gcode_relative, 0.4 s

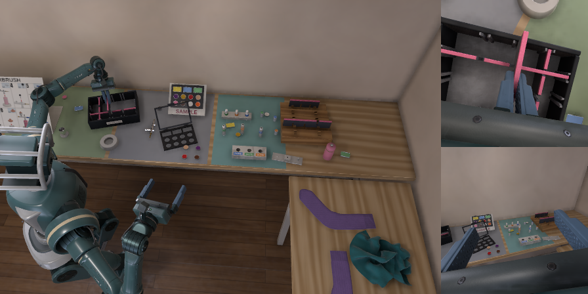R 385 -356 1344, 82 57 -7, 56 -79 24, 110. L 446 467 955, -14 -34 -93, -92 39 0, 5. Base. Camera 202 -949 2424, 32 47 -82, 83 -56 -1

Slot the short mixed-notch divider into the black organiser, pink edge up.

T2 G91 G1 X-0.1 Y-1.3 Z-9.4 A0.0 B0.0 C0.0 S0.0
